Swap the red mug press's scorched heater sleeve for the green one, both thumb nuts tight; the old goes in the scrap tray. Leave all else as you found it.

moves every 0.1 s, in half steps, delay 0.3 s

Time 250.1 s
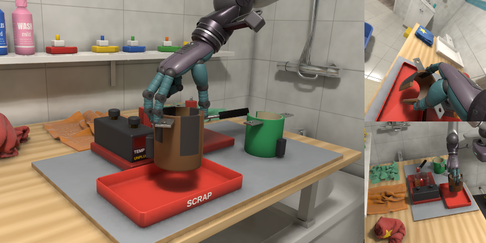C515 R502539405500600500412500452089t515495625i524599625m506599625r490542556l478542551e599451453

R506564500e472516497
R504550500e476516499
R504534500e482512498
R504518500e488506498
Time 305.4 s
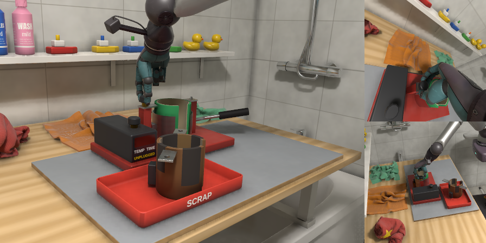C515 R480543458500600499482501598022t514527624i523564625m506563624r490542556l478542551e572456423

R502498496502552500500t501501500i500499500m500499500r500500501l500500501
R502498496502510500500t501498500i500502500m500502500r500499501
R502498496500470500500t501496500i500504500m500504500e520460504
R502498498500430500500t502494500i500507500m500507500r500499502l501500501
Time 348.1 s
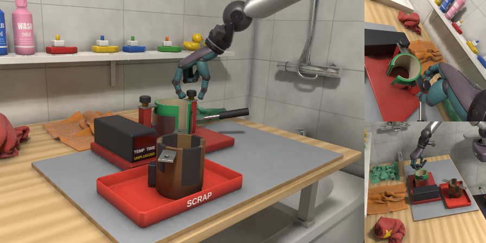C515 R509544483503600501401503512037t515521624i524573625m506573625r490540566l478539560e615456466

R504498504496374504500t500507500i500495500m500492500
R504500502498386502500t500509500m500491500
R504502500498406500500t500503500m500496500
R504500498498440500500t500498500i500495500m500496500
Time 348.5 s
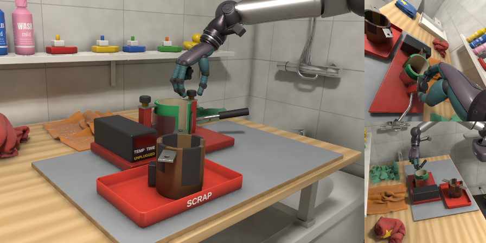C515 R509542484500600501417501444034t515523624i524571625m506571625r490540566l478539560e615480481

Rt500499500i500499500m500499500
Rt501508499i500497499m500496499r500500499l501500499
Rt501515497i499495499m500494498r500500497l501500497
Rt501512498i499496499m500495498
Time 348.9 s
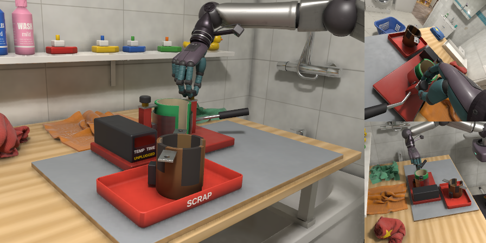C515 R509542484499600500446500416026t515525624i524566625m506565625r490540566l478539560e605488480

Rt501511498i499495499m500493498r500500497
R502500500500520500500t501511497i499494498r500500497l501500498e518498508
R502500500500546500500t501512497l501501498
R504498500500580500500t501514496m500492497r500500497l501501498
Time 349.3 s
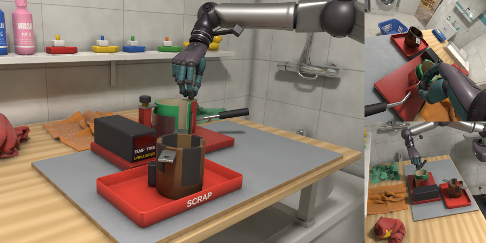C515 R509542484500600500448500415023t515528624i523566625m506565625r490540563l479539557e603489480

R504498500500606500500t501515496r500500497l500500498e588426502
R504500498500622500500i499494499l500500498
R504500498500628502500t502516495i499493498m499491496r500501497l500500498
R502502496500628502500l500501498
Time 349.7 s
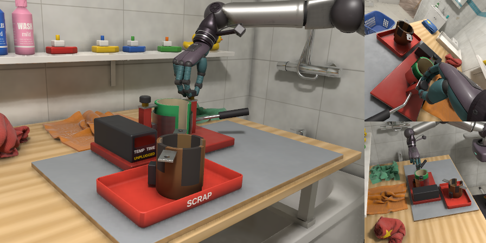C515 R509542484500600500426500433022t515528624i523565625m507565625r490540560l479540555e610486481

R504502496500624502500
R504502498500620500500m500492497r500501499
R504502498502616500500
R504500498502614500500r499501499l500501499e388414323
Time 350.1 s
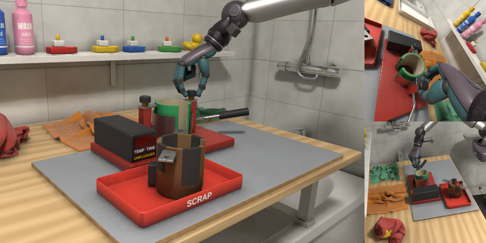C515 R509543484501600500400501498022t514528624i523564625m506564625r490541557l479541552e619466474

R504498500502614502500
R502498500502618502500
R502498500502624500500
R502498500504628500500
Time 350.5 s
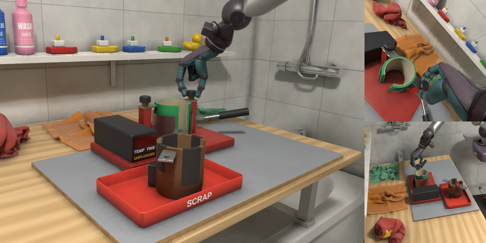C515 R509543484501600499425501566022t514529624i524565625m506565625r490542556l478542551e600442441

R502498500504630498500
R502498498504632498500e407566468
R502498498502632498500
R502498498502632498500
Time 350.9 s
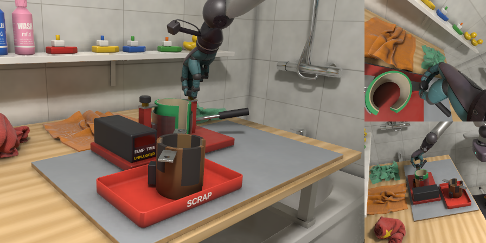C515 R509543484499600499477501597022t515528624i524565625m506564625r490542556l478542551e589443428

R502498498500632498500
R500498498500630498500
R502498498500620498500
R502498496500602498500t503514497i499496499m500494498r500501500
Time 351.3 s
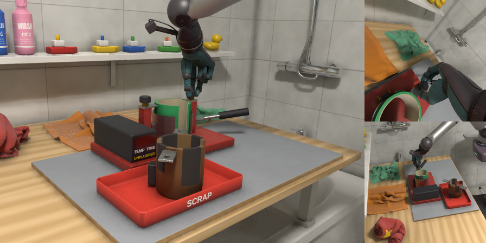C515 R509543484499600500550501587022t514527624i523564624m506564625r490542556l478542551e574454424

R502498496498568498500t502505499i500498500m500497499
R502498498498532498500t501499500i500501500m500501500r500499500
R502498496498488500500t501497500i500503500m500502500r500499500
R502500496500450500500t501495500i500505500m500504500
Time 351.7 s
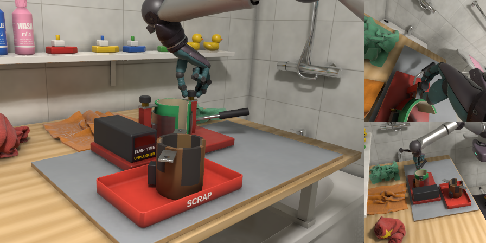C515 R509543484500600501594500535023t513527624i523565625m506565625r490543556l478542551e562477432

R502498496500418500500e535406459
R504498496500398500500t500498500i500502500
R504496498500388500500i500502500m500503500r500499502l500499501
R504496496500384500500t501499500m500503500r500499506l501498505
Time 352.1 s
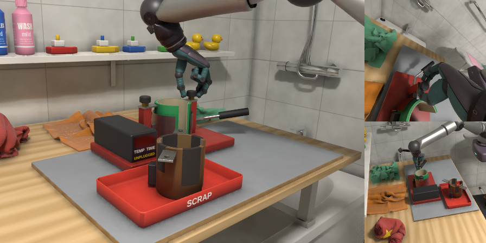C515 R509543484500600500589500545030t514523624i523568625m506568625r490542556l478542551e562475431

R502496496500382500500i500502500r500499505l500498504
R504498496500382500500
R504498498500382500500r500500502l501498503
R504498498500384502500r500500502e581442526
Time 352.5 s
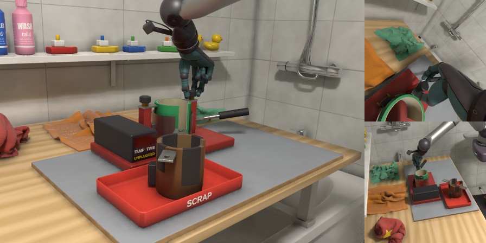C515 R509543484500600500538500592035t514522624i524571625m506572625r490540561l478540555e574454424

R502498498500384502500i500501500r500500502
R502498498500384502500t500504500i500497500m500495500r500500503l500501503
R502498498500392502500t500506500r500500503
R502496500500404502500t500504500m500495500
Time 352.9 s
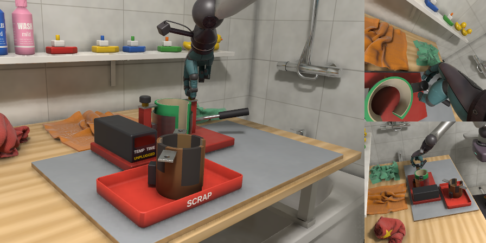C515 R509543484501600499480501598036t515521624i524572625m506572625r490540563l479538557e584445425

R502494502500434504500t500503501i500497501m500495500
Rt500502501i500497501m501500500
Rt500503500i500496500
Ri500498499m500497499
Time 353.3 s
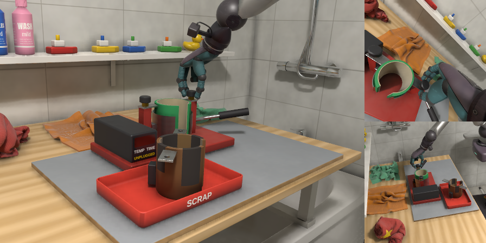C515 R509543484501600500425501567027t515526624i524568625m506567626r490540566l479539560e599441439

Rt501509498i500496499m499493498r500500498l500500498
Rt502515496i499494498m499490497r500500497l501500497
R504498500500512500500t502517495i499493498m499490497
R504498500500538500500t502518494i499493498m500490496r500500497l501501497
R504498500500568498500t502519494i499492498m500489496r500500497e442498427
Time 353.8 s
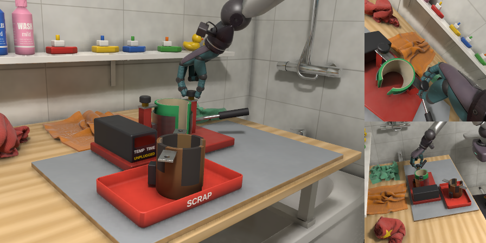C515 R509543484500600500422500562024t515527624i524566625m506566625r490540566l479539559e601442441

R502498500500594500500i499491498m500488496l500500498
R502498500502610500500t502520494r500500497l500500498
R502498500502620500500t502523492i498489497m499486495l500500498
R502498500502622500500t503526490i498488496m499485494r500501497l500501498
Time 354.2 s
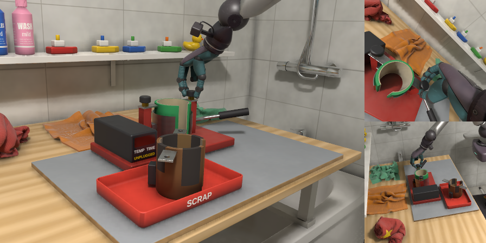C515 R509543484500600499433501575021t515529624i524565625m506566625r490540562l479540556e596441435

R502498500502622500500t503527490l500501498
R504498500502616498500r500501498l500501498e420572496
R504498498500606498500r500501498
R504498498500594498500
